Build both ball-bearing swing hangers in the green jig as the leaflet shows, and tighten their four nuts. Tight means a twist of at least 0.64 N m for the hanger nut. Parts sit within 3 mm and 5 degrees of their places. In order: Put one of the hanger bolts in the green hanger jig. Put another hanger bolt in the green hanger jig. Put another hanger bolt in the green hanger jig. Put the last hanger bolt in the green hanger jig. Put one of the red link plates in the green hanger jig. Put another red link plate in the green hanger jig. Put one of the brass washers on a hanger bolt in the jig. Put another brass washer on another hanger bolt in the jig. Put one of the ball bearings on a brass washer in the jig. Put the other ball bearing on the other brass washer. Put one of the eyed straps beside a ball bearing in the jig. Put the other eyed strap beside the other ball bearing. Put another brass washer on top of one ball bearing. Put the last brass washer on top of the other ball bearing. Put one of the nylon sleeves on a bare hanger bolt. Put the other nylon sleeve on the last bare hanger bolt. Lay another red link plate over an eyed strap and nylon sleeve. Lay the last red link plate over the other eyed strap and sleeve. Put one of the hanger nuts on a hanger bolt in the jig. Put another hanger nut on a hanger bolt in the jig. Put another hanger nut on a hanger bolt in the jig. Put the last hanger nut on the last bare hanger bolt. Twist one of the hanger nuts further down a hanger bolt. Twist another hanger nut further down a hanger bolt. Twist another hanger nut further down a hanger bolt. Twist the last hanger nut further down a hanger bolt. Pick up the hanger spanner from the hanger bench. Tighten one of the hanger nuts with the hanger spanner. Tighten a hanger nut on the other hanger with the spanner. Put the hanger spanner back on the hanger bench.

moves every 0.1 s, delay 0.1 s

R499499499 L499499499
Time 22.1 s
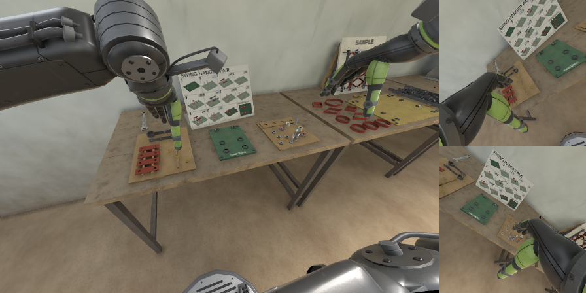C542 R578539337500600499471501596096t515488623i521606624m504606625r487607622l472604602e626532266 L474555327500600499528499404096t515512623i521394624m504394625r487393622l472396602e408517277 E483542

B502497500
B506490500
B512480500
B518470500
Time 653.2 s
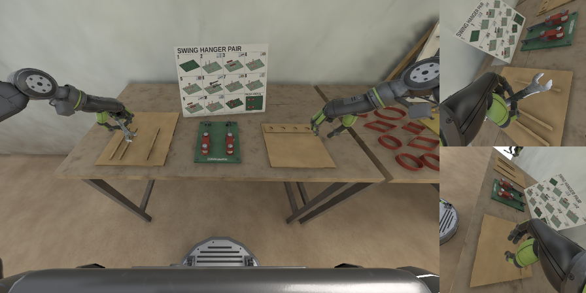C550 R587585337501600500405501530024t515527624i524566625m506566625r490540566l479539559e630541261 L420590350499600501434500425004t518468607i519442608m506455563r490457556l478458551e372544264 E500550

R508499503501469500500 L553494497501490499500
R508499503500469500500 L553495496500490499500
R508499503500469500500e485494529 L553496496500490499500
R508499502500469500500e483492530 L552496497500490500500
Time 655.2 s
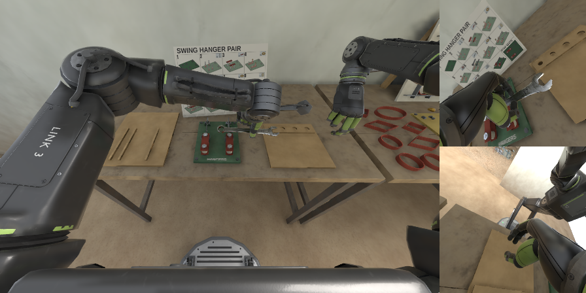C550 R599586343499600500481500402024t515527624i524566625m506566625r490540566l479539559e600526296 L535592344499600502500502400004t518468607i519442608m506455563r490457556l478458551e457533312 E500550

L537508498500493499500e543532496
L521514498500496500500e528527496
L508520498501498500500t502491494i500506499e513522498
L500521500e503524501
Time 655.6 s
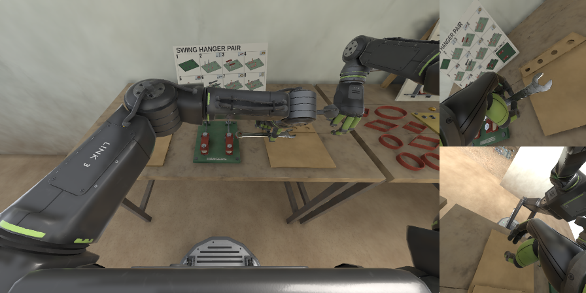C550 R599585343498600500481500402024t515527624i524566625m506566625r490540566l479539559e600525295 L545598343499600502507502400004t518468607i519441608m506455563r490457556l478458551e469544311 E500550

L499522499e501524501
L499522499e501520500
Re499503501 L499520498i502507496e502520500
L500509499e501511499
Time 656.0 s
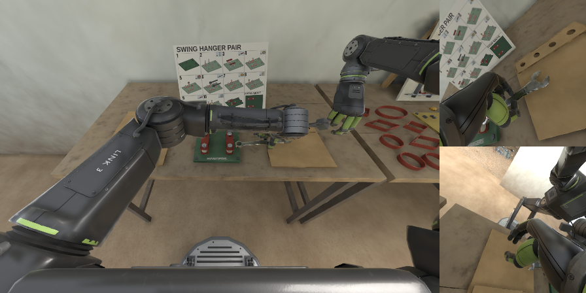C550 R599585343499600500481500402024t515527624i524566625m506566625r490540566l479539559e600525295 L546608343499600502507502400004t519467607i518440610m506455563r490457556l478458551e470554311 E500550

Le501504499
hold
hold
hold
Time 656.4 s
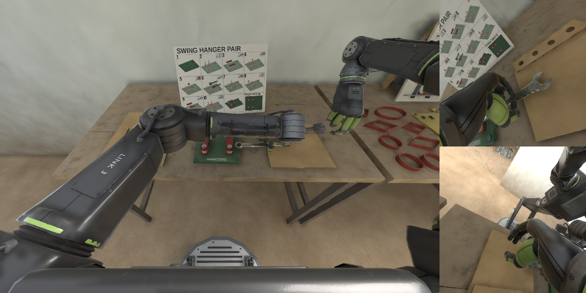C550 R599586343499600500481500402024t515527624i524566625m506566625r490540566l479539559e600525296 L546610343499600502507502400004t519467606i519440610m506455563r490457556l478458551e470556311 E500550

hold
R498498498 L497498499
R497498498
Lt500492495i500509495
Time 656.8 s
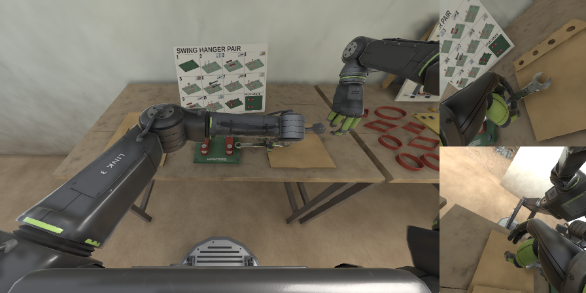C550 R598586343499600500481500402024t515527624i524566625m506566625r490540566l479539559e600525295 L545610343499600502507502400004t519467606i519440610m506455563r490457556l478458551e469556311 E500550

hold
hold
Ri500500501
Rt499495501i499507502m500496497
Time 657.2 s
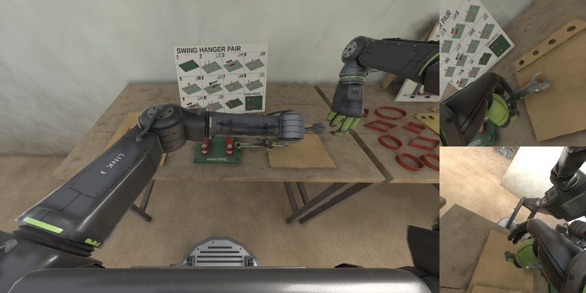C550 R598586343498600500481500402024t515527624i524567626m506566625r490540566l479539559e600525295 L545609343499600502507502400004t518467606i518440610m506455563r490457556l478458551e469556311 E500550

Rt499483503i497520503m499483484
Rt500470501i494531500m499477466
Rt501467498i495531497m500484461
Rt501476496i494520495m501495469
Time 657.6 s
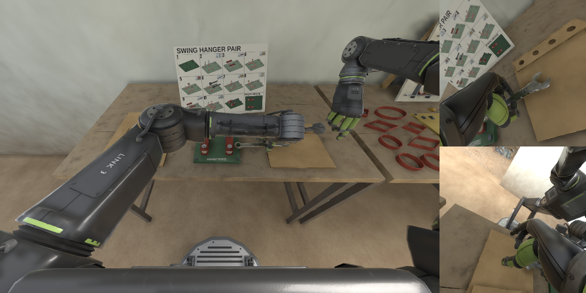C550 R598586343499600500481500402054t515501626i519596627m505544593r490540566l479539559e600525295 L545609343499600502507502400004t518467606i518440610m506455563r490457556l478458551e469556311 E500550

Rt500487497m501499484
Rm501498493
Rm500499495
Lt501493496i502509495
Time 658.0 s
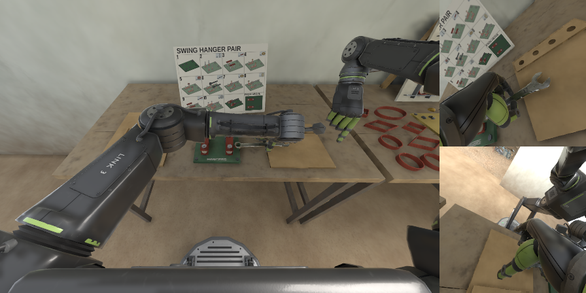C550 R598586343499600500481500402069t515488623i515601625m506543576r490540566l479539559e600525295 L545609343499600502507502400004t518467606i518440610m506455563r490457556l478458551e469556311 E500550

hold
hold
L498507499500503500500t501490495i502511494l501501500e497509500
L497514499500506500500t502483490i504518489m500500501r500500501l501501501e494519500
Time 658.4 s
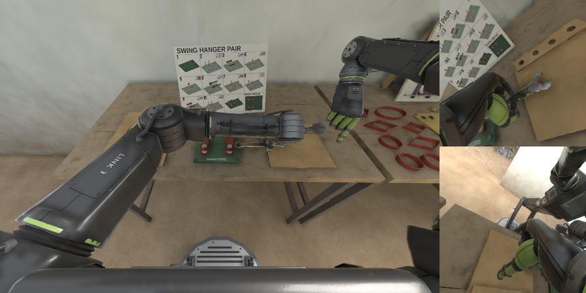C550 R598586343498600500481500402070t515488623i515601625m506543574r490540566l479539559e600525295 L545611343499600502505502400004t518468607i518441609m506455563r490457556l478458551e469557311 E500550

L497514500t503476484i505523483
L498509500500501499500t502480488i504517489
L499504499t500492496i501504499m500500499r500500499l500500499
L499504499t500501499i500497502m500500499
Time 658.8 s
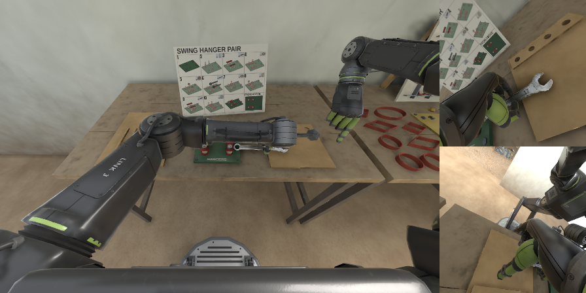C550 R598586343499600500481500402070t515488623i515601625m506543574r490540566l479539559e600525296 L545615343500600502501502400004t518468608i519443607m506455564r490457556l478459551e467562311 E500550

Lt500503500i499495502
Lt500506500i499494500
Lt499510500i498489499m500501505r500501504l500501501
Lt499506499i499491499m500500506l501502505
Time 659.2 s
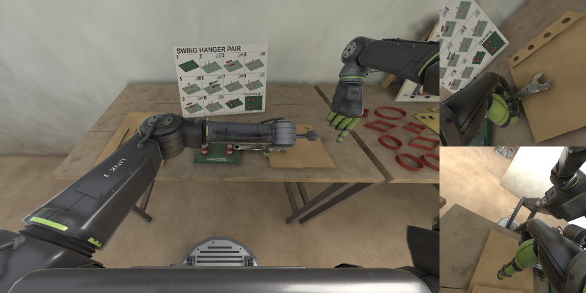C550 R598586343499600500481500402070t515488623i515601625m506543574r490540566l479539559e600525295 L545616343500600502501502400013t518474607i518435608m506455564r490458556l478459551e467562311 E500550

Lt499501499i499495499m500500506r500502507
L499496499i500501500m500500506r500501505
L499485499m500501505r500500504l500499504
L499473499500501500500i500501500m500501504r500500502l500500503
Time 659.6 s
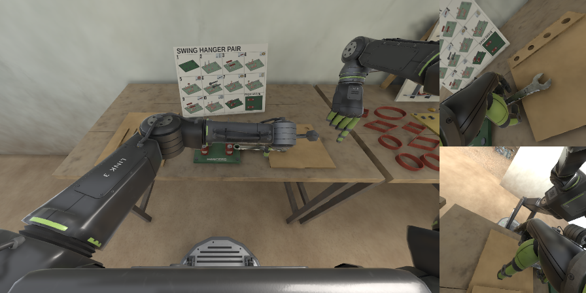C550 R598586343498600500481500402070t515488623i515601625m506543574r490540566l479539559e600525295 L545612343500600502501502400016t517475606i517432608m506456573r490459564l478460557e467561311 E500550

L495468499500503500500r500500502
L490467499500506500500l500500501
L479470499500513501500r500500502l501500501
L470473499499519501500
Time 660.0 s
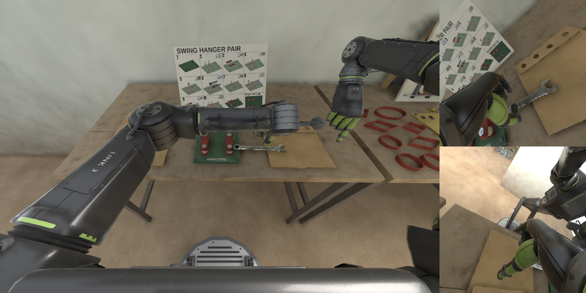C550 R598586343498600500481500402070t515488623i515601625m506543574r490540566l479539559e600525296 L539599343499600502487502401015t517475606i517431608m506457574r490459566l479461559e460555314 E500550

L462473499499524500500e446486506
R496499499t500510501i500495500 L459470499499527500500
R484501499500498500500t500516500i499489500e500505502 L459470498499528500500
R471505499500497500500t500515499e500508504 L461472498499528499500
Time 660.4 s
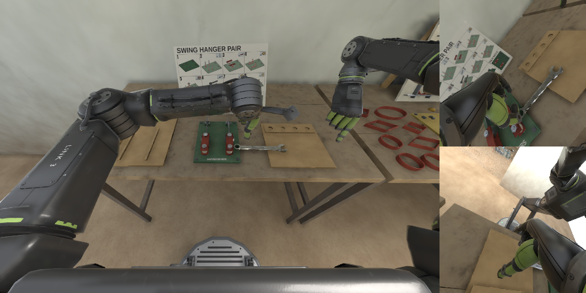C550 R594586343498600500483500401053t515500624i515592627m506543574r490540566l479539559e600526296 L522587343500600501449501414015t517475606i517431608m506457574r490459566l479461559e435549314 E500550

R462509499500497500500t500511494i500495499e496509507 L468482498503526494500
R457510500500496500500t500512487i500493489e489505510 L477492498506525488500
R454511500499496500500t501511485i501489483 L481498498507524485500
R454512499499496500500t501512488i501490483 L482500499507524484500
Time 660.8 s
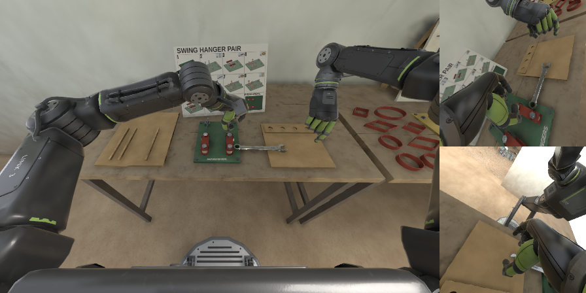C550 R578591343499600499488499401035t516513613i515582617m506543574r490540566l479539559e597528299 L514583343516599506425516436015t517475606i517431608m506457574r490459566l479461559e414555308 E500550

R455515499500496500500t501512494i501491491 L483501498507524484500
R456515499500496501500i502490497 L484500498507524484500
R456516499499496501500t501506498i501496499m500500499r500500499 L484500500508524484500
R457517500499496500500t500500499i500496500m500500501r500499500 L484501501508523484500
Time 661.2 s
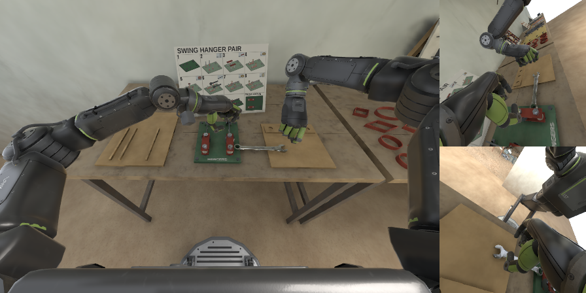C550 R556599343499600497495497400017t517525606i517571608m506543574r490540566l479539559e589532305 L507583343544589506415544473015t517475606i517431608m506457574r490459566l479461559e401567299 E500550

R460517500500497500500t500499500i500498500m500500501r500499500 L486501501507521486500
R465517500500497501500i500497500m500500501 L488500500506519488500
R478517499t500502499i501495498m500500499r500501500 L492499498505515490500
R490516499t501512496i502488495m500500497r500501498l500500498 L495499498504510493500
